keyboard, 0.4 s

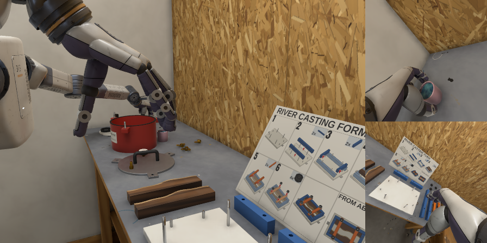R -84 103 404, 0 100 0, 95 0 30, 96, tips 15 -12 123, 21 106 124, 4 106 125, -13 107 122, -28 104 102. L -213 404 1676, 7 98 17, -35 19 -92, 67, tips 15 -5 124, 24 -87 126, 7 -88 126, -10 -41 66, -21 -39 60. Camera 450, 0 24 97, 100 2 0

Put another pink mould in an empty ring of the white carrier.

L> f5 w1 x12 thumb 0 -3 0 index 0 3 0 middle 0 4 0
